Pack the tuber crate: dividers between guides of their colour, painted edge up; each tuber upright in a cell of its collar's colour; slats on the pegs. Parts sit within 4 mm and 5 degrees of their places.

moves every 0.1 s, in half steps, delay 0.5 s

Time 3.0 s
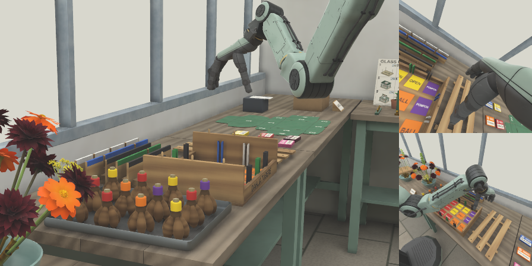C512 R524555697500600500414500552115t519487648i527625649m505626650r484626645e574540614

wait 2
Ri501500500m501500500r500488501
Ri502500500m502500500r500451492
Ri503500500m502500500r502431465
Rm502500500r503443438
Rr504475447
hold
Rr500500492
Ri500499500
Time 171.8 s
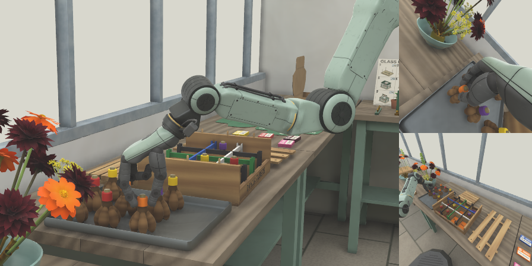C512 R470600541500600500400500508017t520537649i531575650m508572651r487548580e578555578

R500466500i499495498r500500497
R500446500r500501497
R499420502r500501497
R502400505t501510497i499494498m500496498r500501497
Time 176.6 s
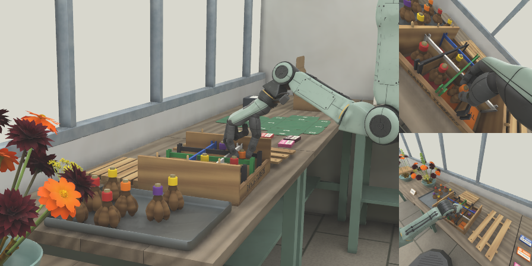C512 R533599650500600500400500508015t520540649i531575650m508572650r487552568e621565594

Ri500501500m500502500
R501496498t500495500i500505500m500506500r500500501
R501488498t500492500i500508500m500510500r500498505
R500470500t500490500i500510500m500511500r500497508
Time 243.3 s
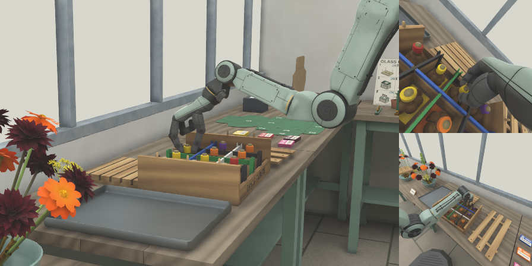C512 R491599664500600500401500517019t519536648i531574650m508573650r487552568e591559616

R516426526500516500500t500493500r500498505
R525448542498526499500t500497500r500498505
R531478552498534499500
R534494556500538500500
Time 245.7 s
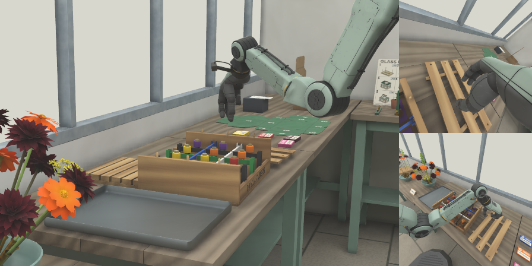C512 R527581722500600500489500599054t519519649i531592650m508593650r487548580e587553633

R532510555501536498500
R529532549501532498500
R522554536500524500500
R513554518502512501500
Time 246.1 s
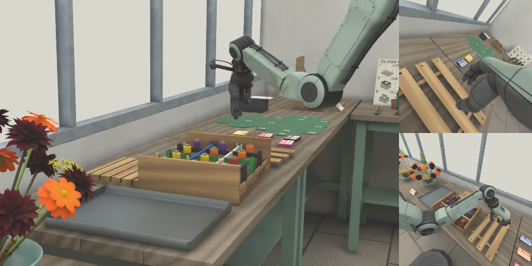C512 R534581734500600500518500598054t519519649i531592650m508593650r487548580e585548640

R505540507503504499500
R500522500
hold
hold
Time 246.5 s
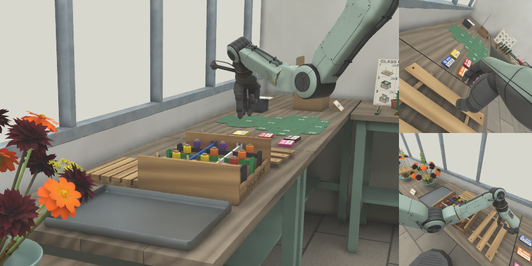C512 R541586746500600499542501591054t519519649i531592650m508593650r487548580e582543648

hold
R498518499
R494540499
R490558497
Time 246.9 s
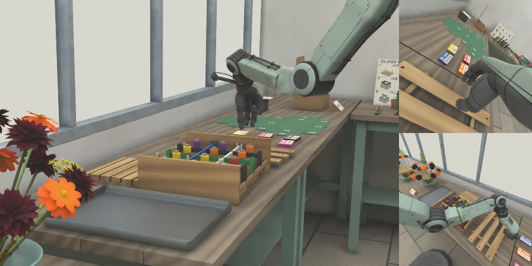C512 R542594747500600500545500589054t519519649i531592650m508593650r487548580e582542648

R489566499
R494560499
R498546499
R501532498
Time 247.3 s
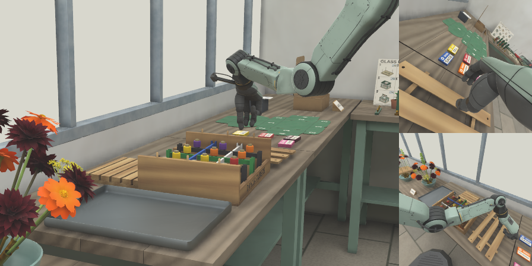C512 R542597747500600500545500589054t519519649i531592650m508593650r487548580e582542648

R501520498
R500510500
hold
hold
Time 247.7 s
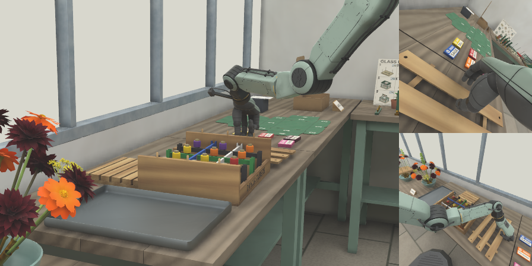C512 R540610747500600500545500589054t519519649i531592650m508593650r487548580e580541649

hold
R500500500t500505500i500496500m500496500
R500502500t500506500i500495500m500495500
Rt500506500i500495500m500495500
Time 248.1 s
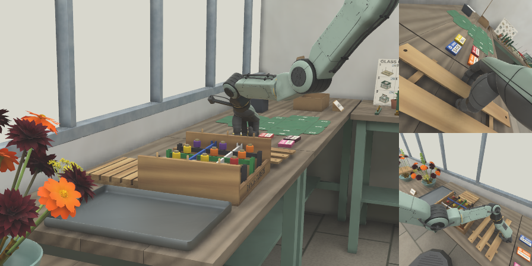C512 R540614747500600500545500589054t519519649i531592650m508593650r487548580e580541650

Rt500504500i500495500m500495500
Rt500504500i500495500m500495500
Rt501500500i500499500m500499500
Rt501505499i499499499m500499499r500500499
Rt501509498i499497499m500498498r500500496
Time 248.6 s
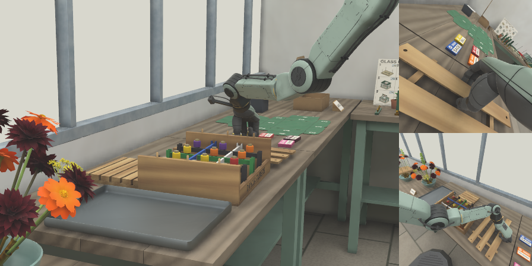C512 R540614747500600500545500589045t519524649i531588650m508588650r487548580e580541650

Rt501510498i499496499m500496498
R500496500m500496499r500500496
R500484500i500495499m500495499r500500497
R500468500r500500497
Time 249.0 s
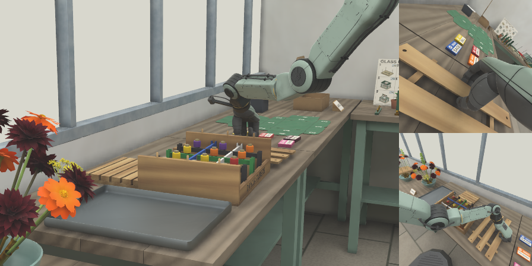C512 R540614747500600500545500589042t520525649i531586650m508586650r487548579e580541650

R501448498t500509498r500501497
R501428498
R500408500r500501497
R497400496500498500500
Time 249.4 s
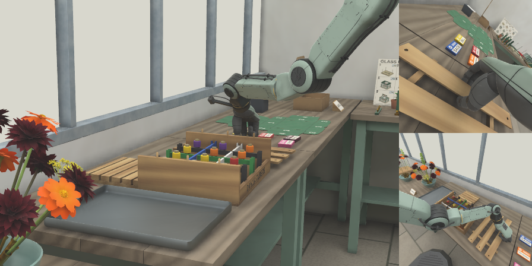C512 R540613747500600500545500589040t520527648i531586650m508586649r487548574e580541649

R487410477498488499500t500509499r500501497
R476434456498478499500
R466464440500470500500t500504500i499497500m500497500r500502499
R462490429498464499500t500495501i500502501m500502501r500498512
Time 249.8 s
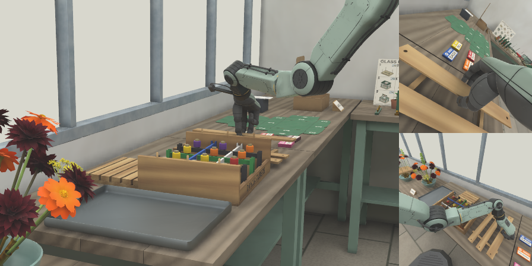C512 R540598747500600500545500589040t520527648i531586650m508586649r487549571e581542648

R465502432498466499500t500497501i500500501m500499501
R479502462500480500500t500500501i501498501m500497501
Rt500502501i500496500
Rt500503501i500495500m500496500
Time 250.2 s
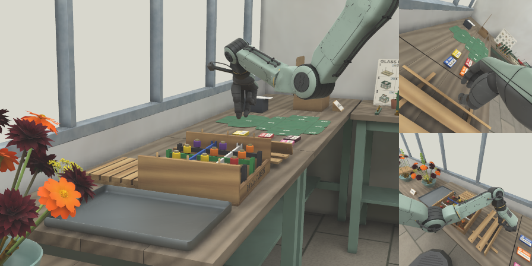C512 R536583739499600501531499595026t520536647i530581649m508581648r487551568e582546643

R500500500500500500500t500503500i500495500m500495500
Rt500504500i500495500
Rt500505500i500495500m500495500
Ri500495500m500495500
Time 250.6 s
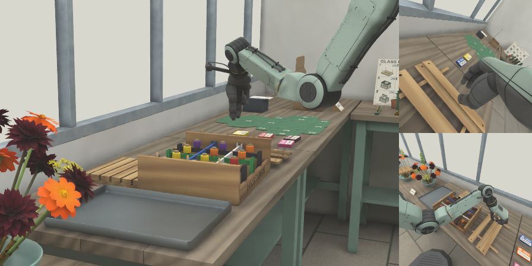C512 R531583730500600501516499599025t520534648i531579650m508578650r487548580e584550636

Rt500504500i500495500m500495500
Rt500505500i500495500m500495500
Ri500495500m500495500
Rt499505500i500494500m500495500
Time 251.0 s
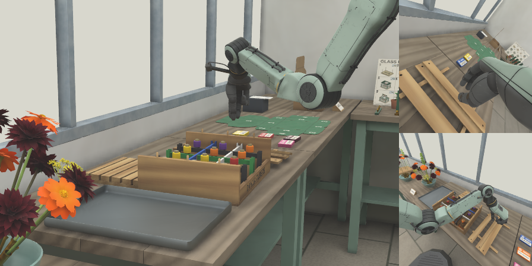C512 R531583730500600501516499599015t520539649i531573650m508573650r487548580e584550636

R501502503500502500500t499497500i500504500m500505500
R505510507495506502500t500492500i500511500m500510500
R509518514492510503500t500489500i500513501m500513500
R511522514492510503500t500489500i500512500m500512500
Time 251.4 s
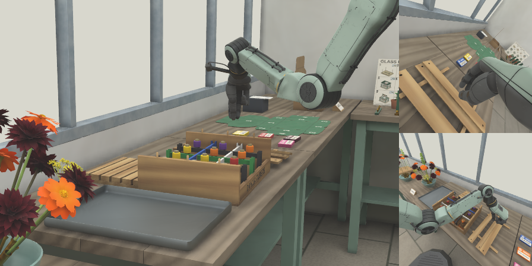C512 R531583730500600501516499599003t520544649i531567650m508566650r487548580e584550636

R509524514491510504500t500489500i500510499m500511500
R510522516489512503500t500489500i500511499m500510500
R510520516490512502500t500489500i500511500m500510500
R508522515492512503500t500492500i500508500m500508500
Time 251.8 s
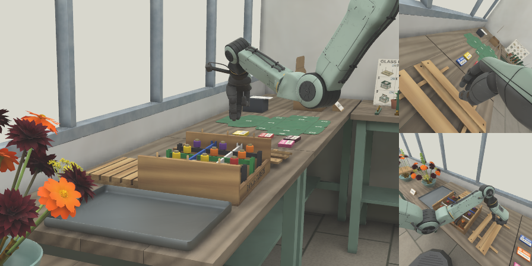C512 R532585731499600498520502598017t519538649i531575651m508574650r487548580e584549638

R510522516492512503500t500495500
R512522515491512504500
R511520514491512504500
R511522514492512503500
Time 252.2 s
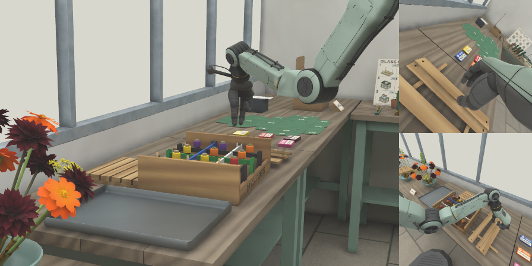C512 R534590734496599490528510595045t519524649i531588650m508588650r487548580e583546643

R509522514492510503500
R507518513492510503500
R508514511495508502500
R504506505497504501500
